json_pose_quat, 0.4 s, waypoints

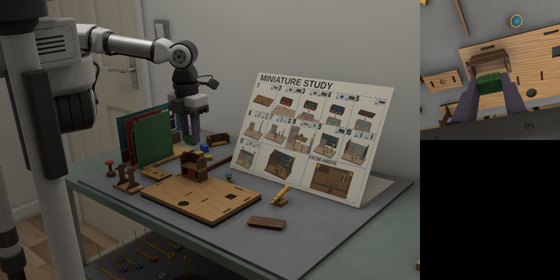R 594 32 150, 0 -1 -100, 0 -100 1, 31. Base. Camera -173 -848 543, 65 68 -33, 71 -70 -7
{"arm": {"position": [0.594, 0.032, 0.150], "rotation": [0.004, 1.000, 0.001, 0.001], "gripper": 0.031}, "base": [0.000, 0.000, 0.000]}

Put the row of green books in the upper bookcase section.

{"arm": {"position": [0.594, 0.033, 0.097], "rotation": [0.001, 1.000, 0.006, 0.001], "gripper": 0.000}}
